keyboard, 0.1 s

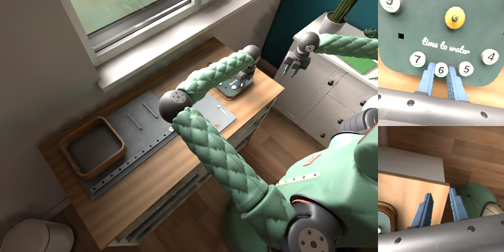R 552 878 805, 0 100 0, 92 0 -40, 30. L 298 927 772, 0 100 0, 76 0 65, 23. Base. Camera 968, 1 88 48, 100 -1 0

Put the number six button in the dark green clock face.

L> z10
